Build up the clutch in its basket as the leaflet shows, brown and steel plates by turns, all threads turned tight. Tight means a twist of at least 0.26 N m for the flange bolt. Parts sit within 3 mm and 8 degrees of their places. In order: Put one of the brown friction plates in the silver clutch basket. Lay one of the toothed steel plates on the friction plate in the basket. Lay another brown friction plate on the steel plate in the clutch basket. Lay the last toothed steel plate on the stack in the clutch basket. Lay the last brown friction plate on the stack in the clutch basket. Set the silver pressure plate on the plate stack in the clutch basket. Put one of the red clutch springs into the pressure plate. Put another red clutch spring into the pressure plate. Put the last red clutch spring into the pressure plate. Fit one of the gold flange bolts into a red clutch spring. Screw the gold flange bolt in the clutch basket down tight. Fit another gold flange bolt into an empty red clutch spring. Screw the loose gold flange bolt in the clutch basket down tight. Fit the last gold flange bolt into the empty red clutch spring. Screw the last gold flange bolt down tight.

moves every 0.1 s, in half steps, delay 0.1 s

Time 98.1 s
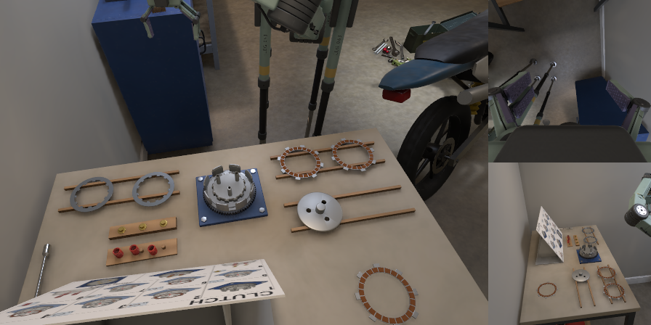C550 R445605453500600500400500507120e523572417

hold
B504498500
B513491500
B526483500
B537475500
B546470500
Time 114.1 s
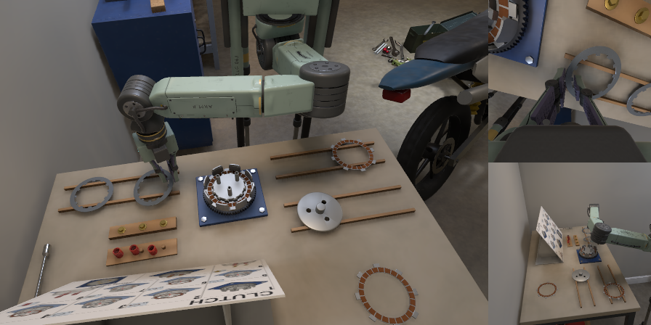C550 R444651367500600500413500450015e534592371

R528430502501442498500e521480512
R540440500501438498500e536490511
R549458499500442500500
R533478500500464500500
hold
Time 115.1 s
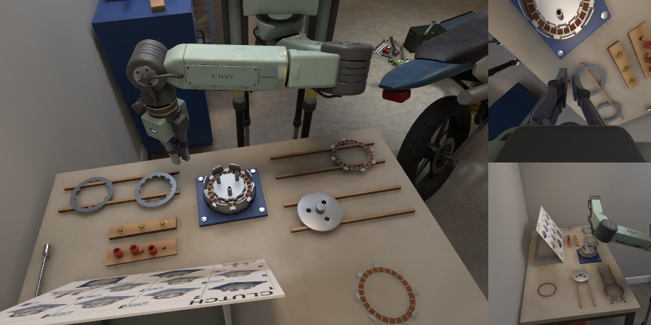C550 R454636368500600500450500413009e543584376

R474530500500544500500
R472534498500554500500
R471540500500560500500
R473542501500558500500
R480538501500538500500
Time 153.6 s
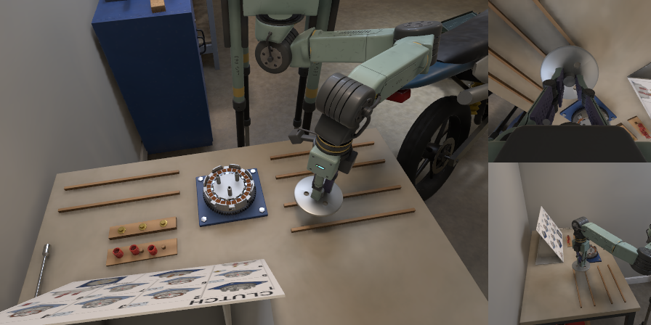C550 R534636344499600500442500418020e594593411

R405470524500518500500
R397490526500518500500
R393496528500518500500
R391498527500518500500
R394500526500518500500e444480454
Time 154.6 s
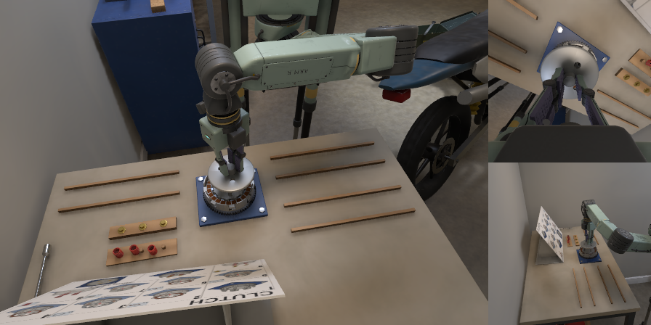C550 R485632357500600500423500437020e569583389

R494508501500500500500
hold
hold
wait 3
R500508500
R500516500
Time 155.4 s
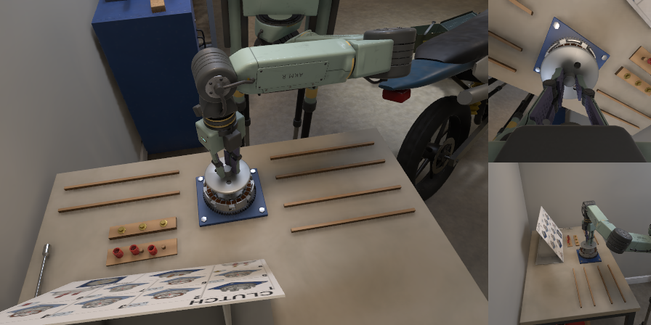C550 R484634357500600500422500437020e568584388

R500518500
R500520500
R499528502
R499534502
R500532500
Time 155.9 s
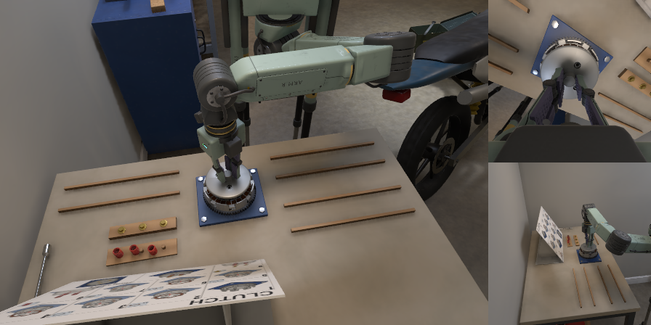C550 R483641357500600500422500437020e568587387

R500524500
R500514500
R500502500
hold
hold
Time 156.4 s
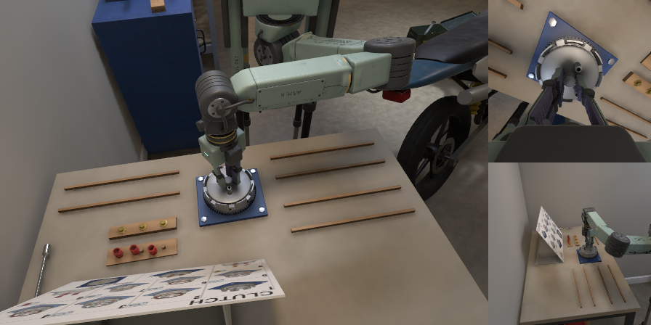C550 R483645357500600500422500437020e569589386

R500500500500500500510
R500500500500500500504
hold
hold
hold
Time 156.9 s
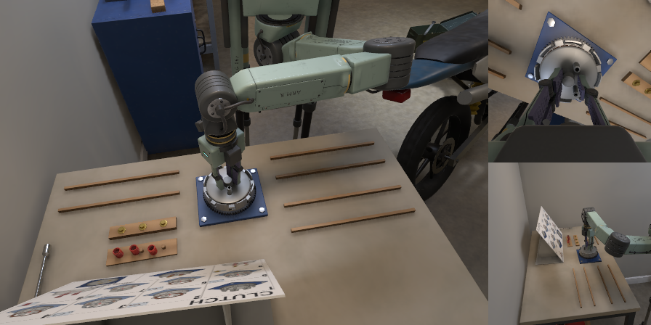C550 R483645356500600500422500437029e569589386

hold
hold
hold
hold
R502482501
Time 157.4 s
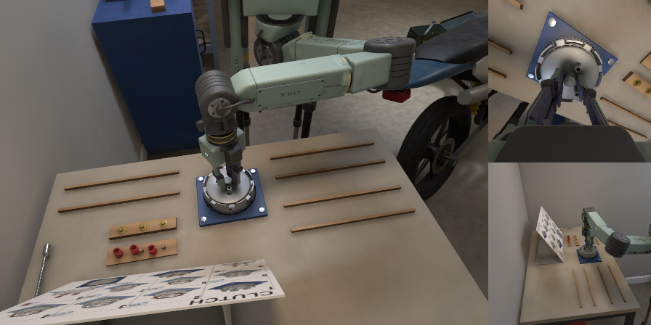C550 R483645357500600500422500437024e569589386

R497464498
R477458480500498500500
R453464459500496500500
R434488440500494500500
R424506431500494500500
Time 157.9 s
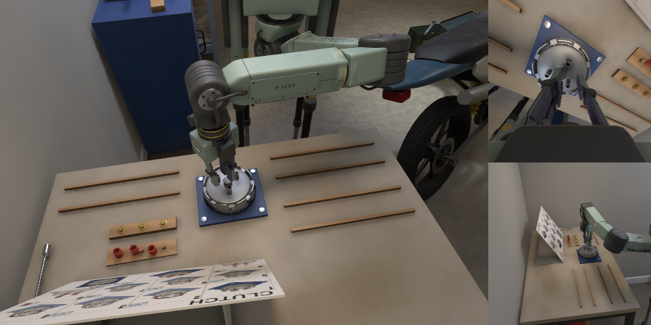C550 R479637353500600500423500436025e563585384

R420516428500494500500
R416518428497492501500
R417520426497492501500
R420518428497492501500
R420520428497494501500
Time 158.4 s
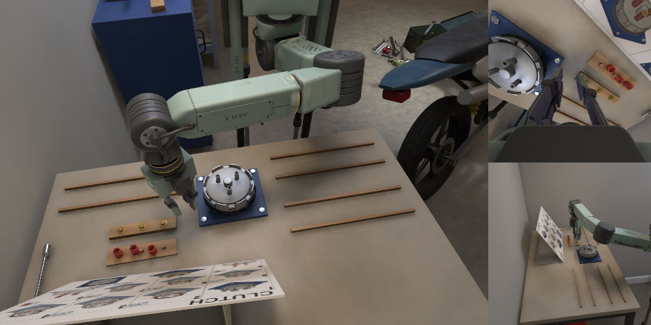C550 R458640334500600501428501431025e538588373

R426522434497494501500
R444528451
R469528470
R488518485
R496510495
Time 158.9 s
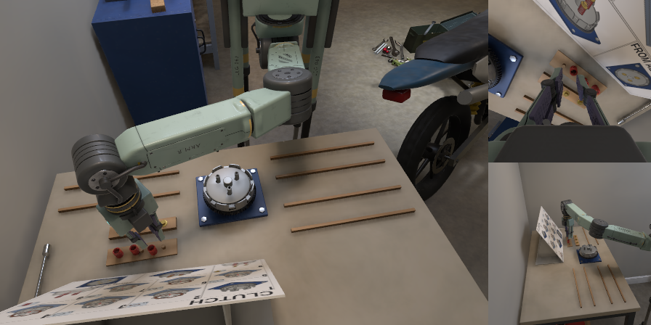C550 R442646320501600501431501428025e517594369

hold
R500502500
hold
hold
hold
R498516499
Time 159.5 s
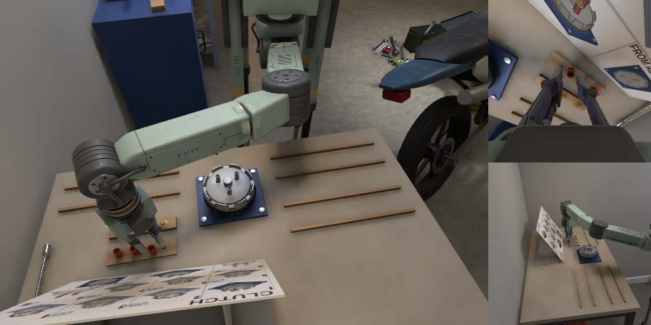C550 R441648319500600500431500428025e516595369

R496530495
R496536495
R498528499
R501516503
hold
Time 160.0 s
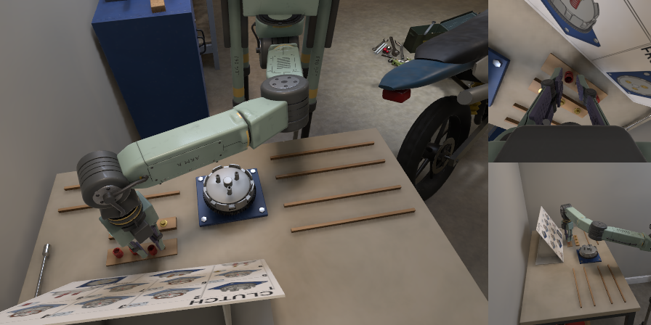C550 R441654319500600500430500428025e516598368

hold
hold
R500500500500500500487
hold
hold
hold
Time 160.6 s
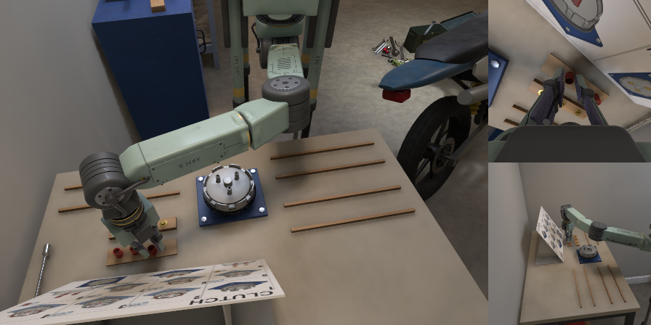C550 R441655319500600500431500428016e516598368

hold
hold
hold
hold
R501486498
R501466498
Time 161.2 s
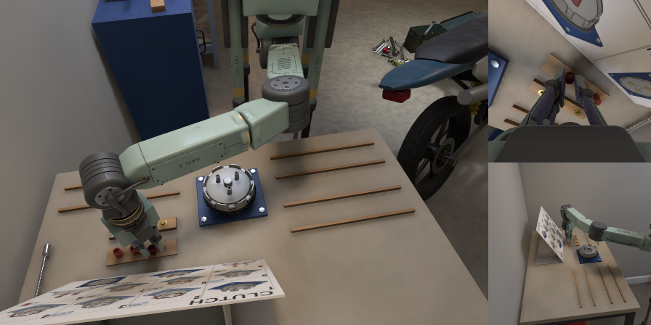C550 R441654319500600500431500428016e516598368

R502440501
R506422506
R521412516
R540416526
R559438541
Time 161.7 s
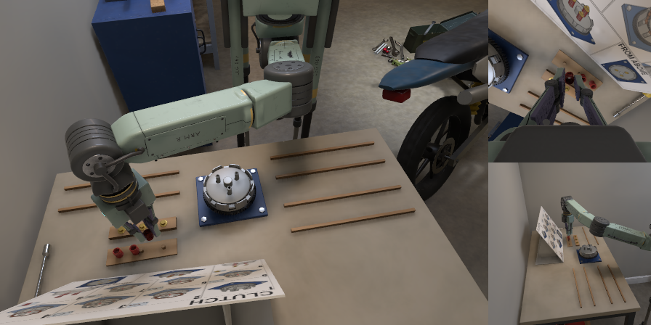C550 R444636321500600500431500428016e517591370

R575464554
R586486562
R590496564
R588500563e601482535
R586502562e596486539
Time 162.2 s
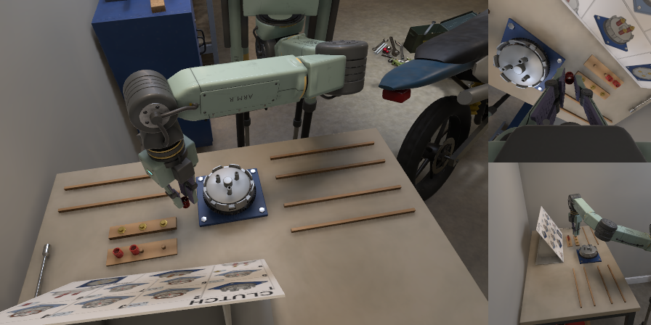C550 R465629336500600499431499428016e542583376

R585504561
R581508556
R557516540
R534522525
R514518512
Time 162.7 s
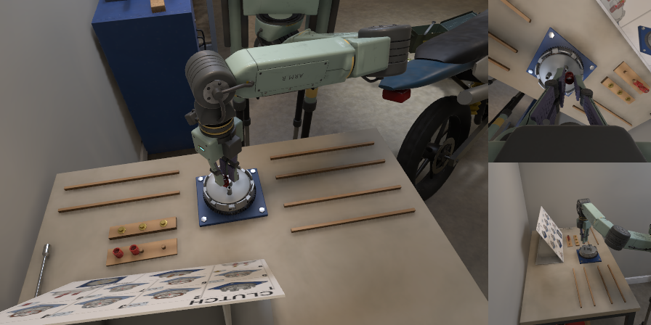C550 R484631349500600499431499428016e564582386

R505510503
hold
hold
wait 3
R498510499
R497518501
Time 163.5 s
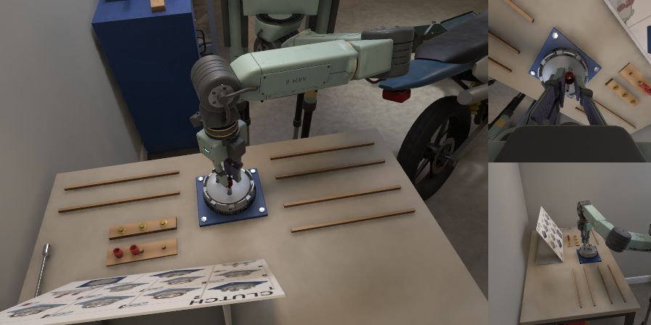C550 R485634350500600500431500428016e566583387

R497526501
R500528500
R500530500
R500528500
R500518500
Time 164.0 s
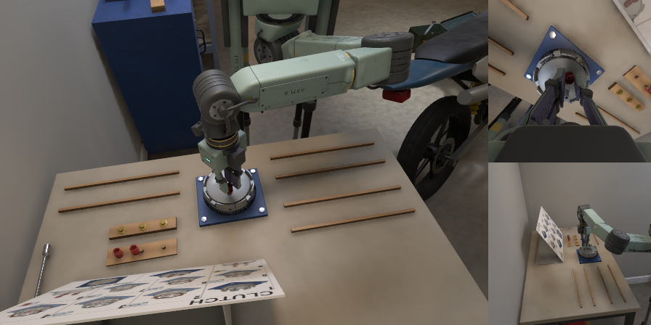C550 R484641350500600500431500428016e567586386

hold
hold
R500498500500500500510
R500500500500500500505
hold
R500500500
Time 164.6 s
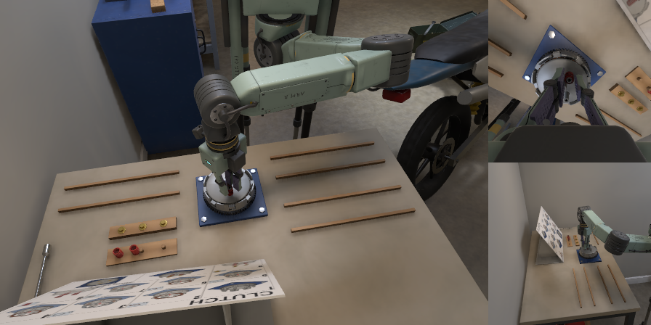C550 R484642350500600500431500428021e567587386

hold
hold
R497482498
R490466493
R459470478
R428488460500500500504
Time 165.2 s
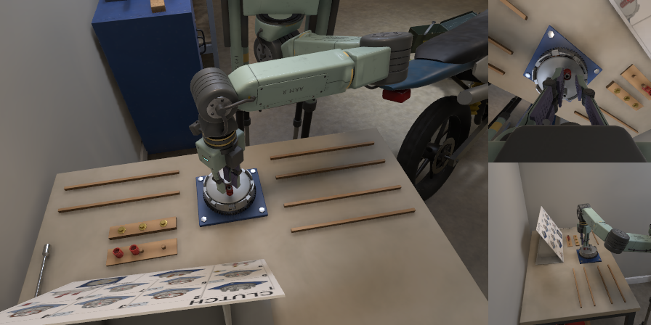C550 R483638349500600500431500428021e566585385

R409504450
R404512446
R402516445
R403518443
R400518444
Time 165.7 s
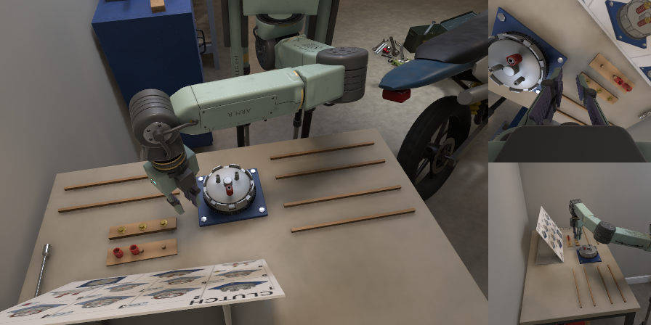C550 R458639335500600501431501428025e542587374

R404518446
R405518447
R413522450
R436526463
R460526476
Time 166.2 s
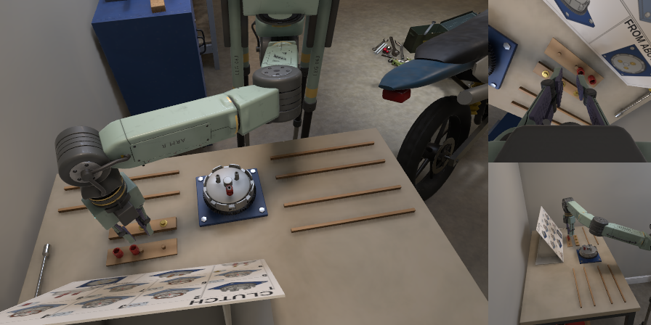C550 R433645321501600501431501428025e508594370

R482520488
R493510496
R501504498
hold
hold
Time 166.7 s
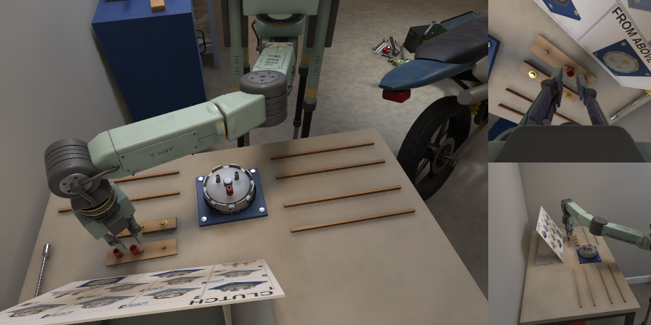C550 R431648320500600500431500428025e505596370

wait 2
R499516497
R499530494
R498536496
R498528499
R500516500
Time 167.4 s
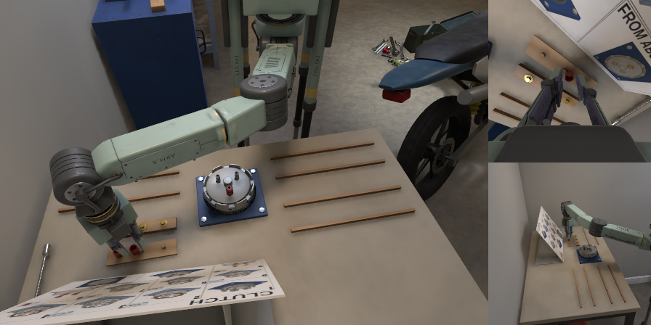C550 R430653319500600500431500428025e505598369

hold
hold
R500500500500500500487
hold
hold
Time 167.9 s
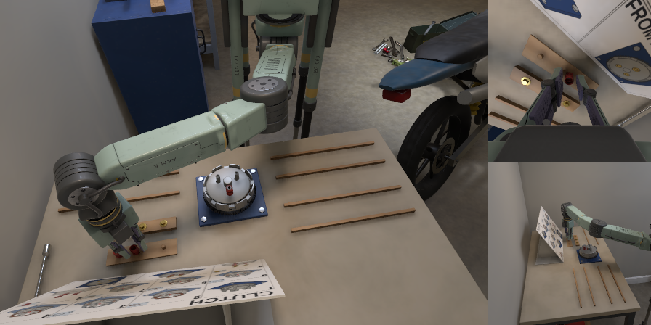C550 R431655319500600500431500428022e506599369

hold
hold
hold
R499500502500500500495
hold
R500500500
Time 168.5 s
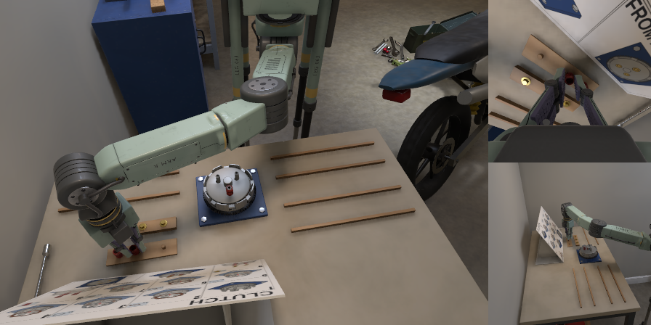C550 R430655319500600500431500428016e506599369

hold
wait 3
R500486500
R500470500
R502446501
R507428504
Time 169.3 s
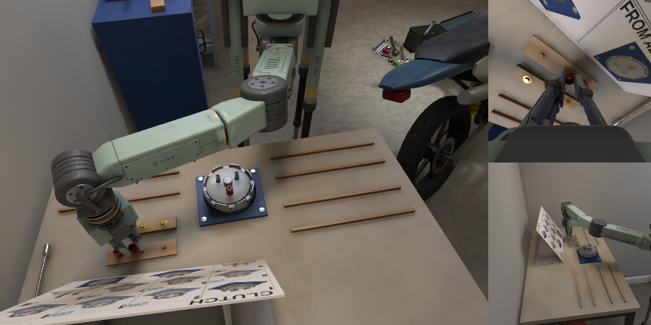C550 R430652319500600500431500428016e505598369

R518414512
R532414524
R552434537
R569456548
R581480556
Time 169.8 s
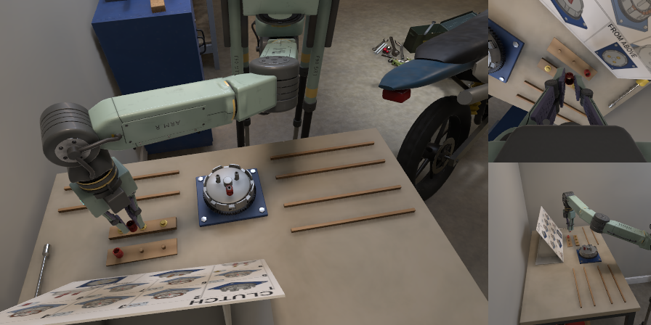C550 R437632324500600499431499428016e513587371

R583494559
R585502561
R585502561e599484527
R585500561
R582500561
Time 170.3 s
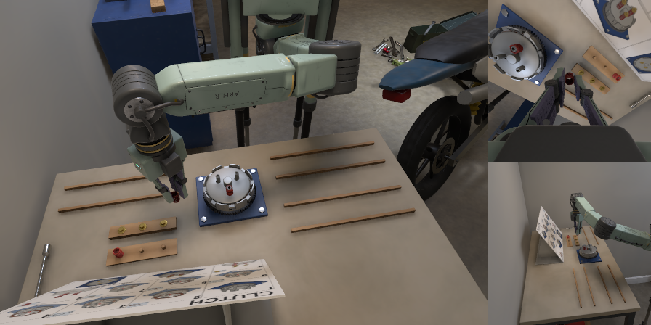C550 R461629341500600499431499428016e546581378

R583502559
R585502561
R583504559
R576508555
R555516541
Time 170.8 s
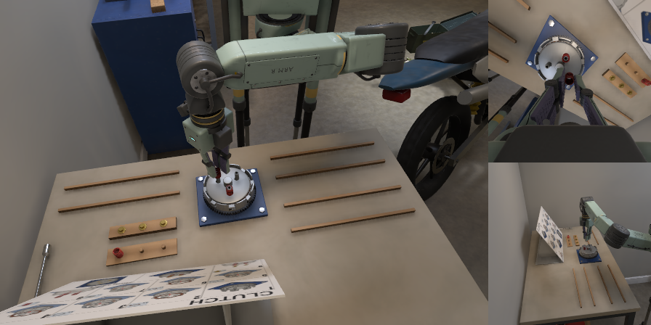C550 R481629355500600499431499428016e565581387

R532522524
R513518509
R503510502
R500504500
hold
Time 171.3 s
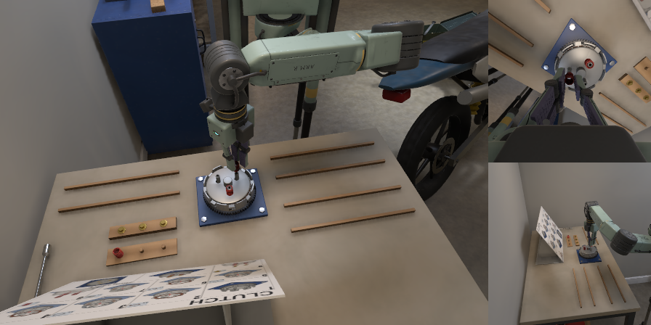C550 R489633361500600500431500428016e573583392

hold
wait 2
R500508500
R502518501
R502526501
R500528500
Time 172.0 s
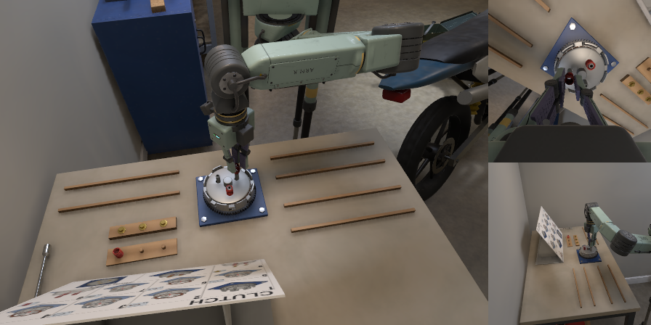C550 R489636361500600500431500428016e573584392

R500530500
R500528500
R500518500
hold
hold
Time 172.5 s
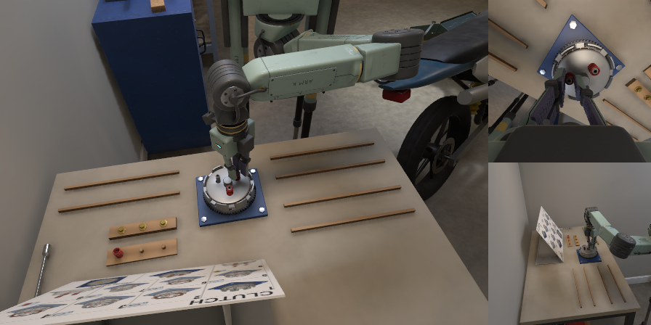C550 R489642361500600500431500428016e574587391

R500500500500500500510
R500500500500500500505
hold
hold
hold
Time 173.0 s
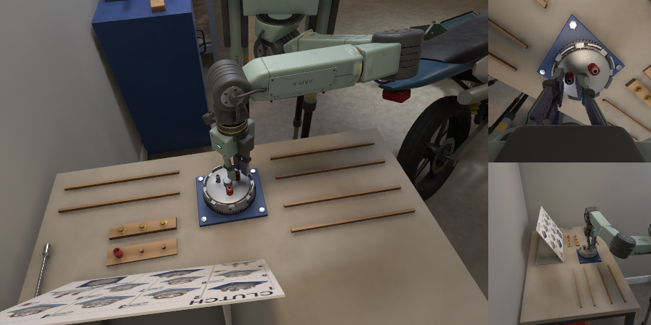C550 R489642361500600500431500428021e574587391

hold
R498482499
R492468495
R465470480
R437484461500500500504
R417496448
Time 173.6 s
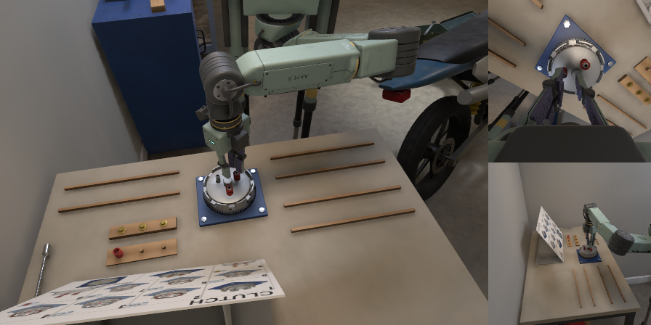C550 R482637356500600500431500428021e567584387

R412506444
R412512444
R410512443
R409514442
R409514442
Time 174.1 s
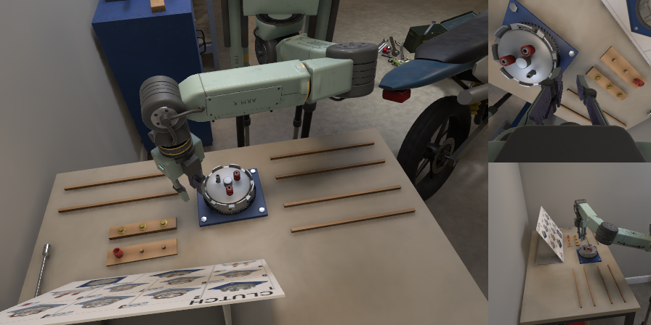C550 R461639343501600501431501428025e547585376

R409512442
R412512444
R409512442
R409514442
R412516444
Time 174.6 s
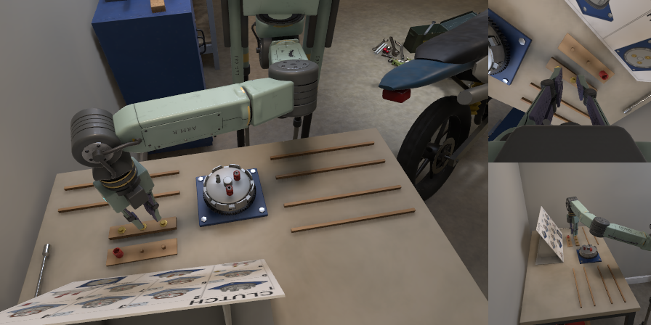C550 R437642328500600501431501428025e519590370

R421518448
R440522460
R465526477
R486518488
R496508495
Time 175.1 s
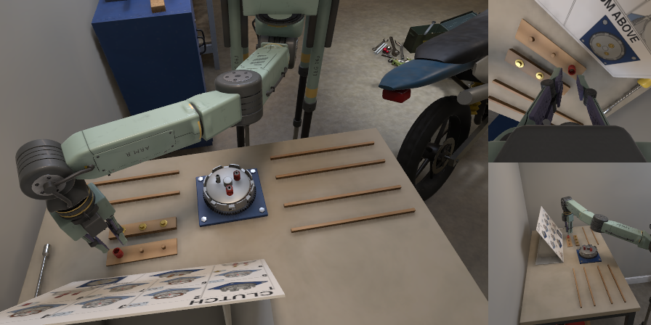C550 R421647319500600501431501428025e493597372

R500504500
hold
hold
hold
hold
R501516496
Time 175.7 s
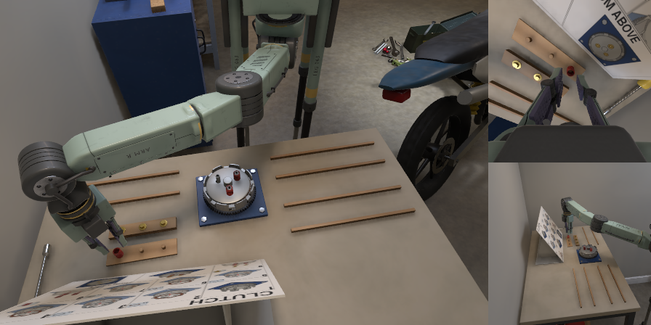C550 R421648318500600500431500428025e493597372

R501530491
R500536493
R499528497
R500518500
hold
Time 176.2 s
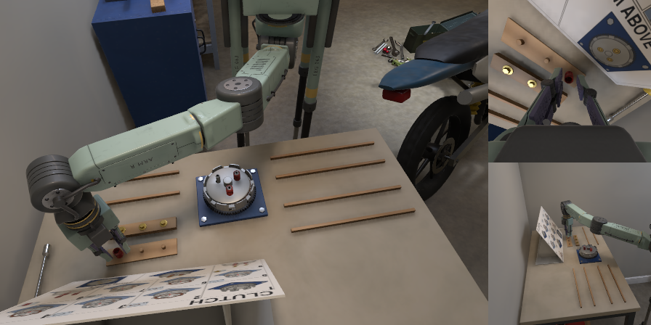C550 R421654317500600500431500428025e493601371

hold
R500498500500500500486
hold
hold
hold
hold
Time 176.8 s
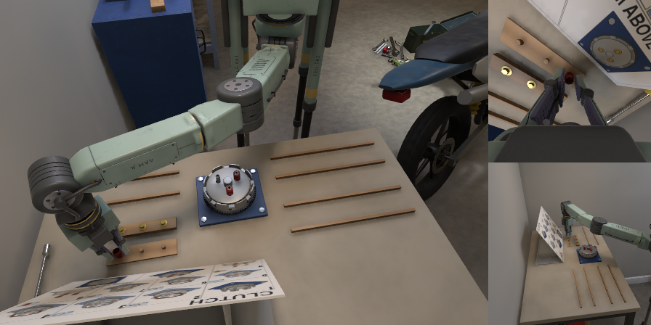C550 R421655317500600500431500428016e493601371

hold
hold
hold
R500484500
R502466501
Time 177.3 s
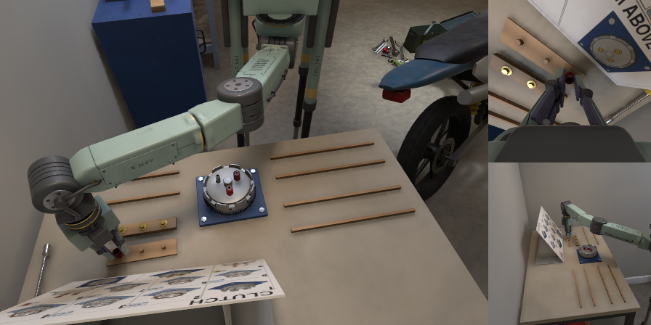C550 R421655317500600500431500428015e493601371

R503438502
R510418507
R524406518
R543412533
R565442547
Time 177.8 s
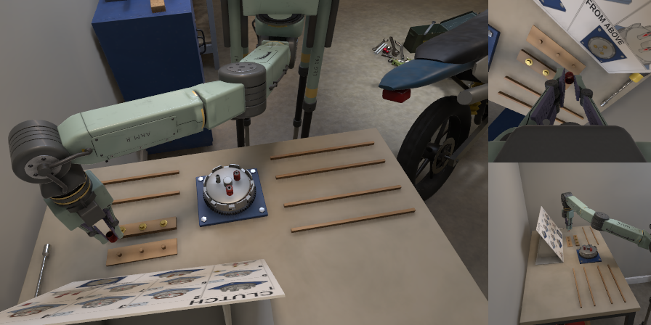C550 R426633321500600499431499428015e499590373

R581470558
R590490567
R592496568e620474510
R590500567
R590502567
